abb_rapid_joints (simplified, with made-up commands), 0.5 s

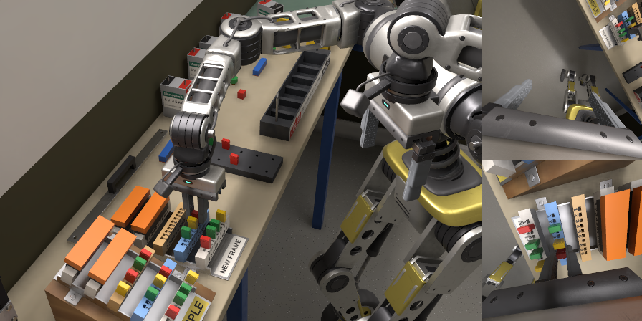R joints 90 7 -96 64 -88 84 7, 519 -5 930, 0 0 -100, 77 -64 0, 17. L joints -4 128 39 112 -42 100 -138, 298 272 1221, 0 0 -100, 0 -100 0, 110. Torso joints 418. Base. Camera 688 782 1735, -24 -73 -64, -95 32 0
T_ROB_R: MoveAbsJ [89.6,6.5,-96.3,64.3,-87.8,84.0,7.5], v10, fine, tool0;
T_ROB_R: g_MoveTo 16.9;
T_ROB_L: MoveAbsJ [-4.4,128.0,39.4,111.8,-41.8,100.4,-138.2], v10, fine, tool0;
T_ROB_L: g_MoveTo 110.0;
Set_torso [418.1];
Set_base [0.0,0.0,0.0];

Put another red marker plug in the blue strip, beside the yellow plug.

T_ROB_R: MoveAbsJ [89.4,6.6,-96.4,64.3,-87.9,83.9,7.0], v10, fine, tool0;
T_ROB_R: g_MoveTo 37.2;
Set_base [-0.1,0.0,0.0];
